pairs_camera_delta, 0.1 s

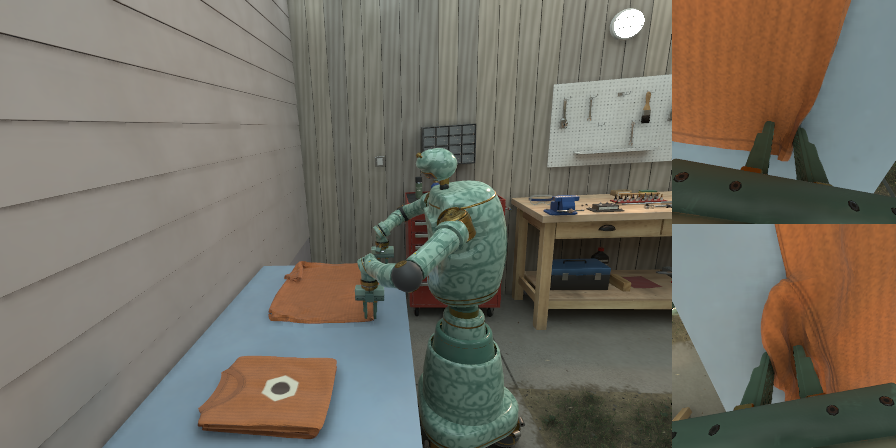R 243 235 1813, 7 97 25, -99 4 13, 23. L 136 358 1386, 5 97 25, 99 -2 -14, 24. Base. Camera 723, -7 -96 -25

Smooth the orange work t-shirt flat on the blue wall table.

R: position x=+1 y=+2 z=+1 rotation rx=+0.1 ry=+0.1 rz=-0.3 grip=-3 | L: position x=+1 y=+2 z=+1 rotation rx=-0.4 ry=+0.1 rz=-0.4 grip=-2 | base forward=+0 left=+0 turn_left=+0.0
